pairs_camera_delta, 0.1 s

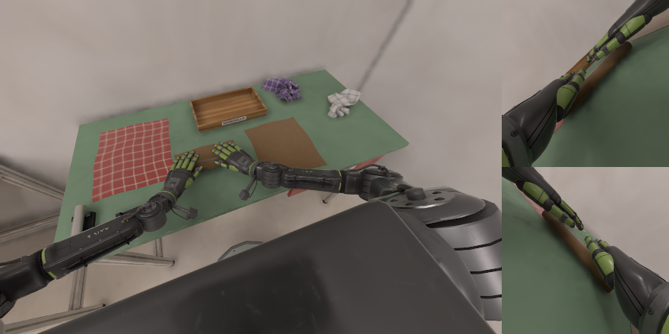R -84 3 689, -36 21 91, -68 -73 -10, 29, tips 55 104 75, 26 142 98, 5 154 102, -18 145 97, -40 123 85. L -228 50 661, 8 8 99, -15 99 -7, 29, tips 55 -104 74, 27 -142 98, 4 -153 102, -18 -144 98, -40 -123 85. Base. Head -20 58. Camera 1428, 0 -53 -85

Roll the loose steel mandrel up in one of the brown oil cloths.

R: position x=+3 y=-1 z=-11 rotation rx=+0.0 ry=+0.0 rz=+0.0 grip=-1 thumb thumb_x=+0 thumb_y=+0 thumb_z=+0 index index_x=+0 index_y=+1 index_z=-1 middle middle_x=+0 middle_y=-1 middle_z=+0 ring ring_x=+0 ring_y=+0 ring_z=+0 little little_x=+0 little_y=+1 little_z=+0 | L: position x=+3 y=-1 z=-13 rotation rx=+0.0 ry=+0.0 rz=+0.1 grip=-1 thumb thumb_x=+0 thumb_y=+0 thumb_z=+0 index index_x=+0 index_y=+0 index_z=-1 middle middle_x=+0 middle_y=-1 middle_z=+0 ring ring_x=+0 ring_y=+0 ring_z=-1 little little_x=+0 little_y=+0 little_z=+1 | base forward=+0 left=+0 turn_left=+0.0 | head pan=+0.1 tilt=+0.0
